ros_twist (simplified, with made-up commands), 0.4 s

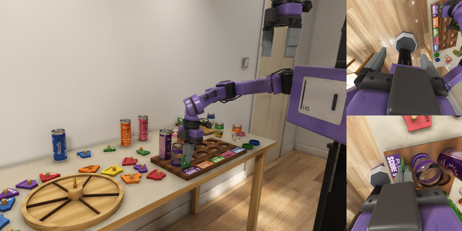R 584 -135 63, 8 5 -99, 50 -87 0, 5. L 411 102 476, 0 0 -100, 0 -100 0, 94. Base. Camera 872 734 466, -24 -94 -25, -97 24 4

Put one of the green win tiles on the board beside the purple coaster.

right_twist: {linear: {x: -0.005, y: -0.003, z: -0.018}, angular: {x: -0.03, y: 0.05, z: 0.00}}
right_gripper: {position: 0.004}
left_twist: {linear: {x: 0.000, y: 0.000, z: 0.000}, angular: {x: 0.00, y: 0.00, z: 0.00}}
left_gripper: {position: 0.094}
cmd_vel: {linear: {x: 0.000, y: 0.000}, angular: {z: 0.000}}
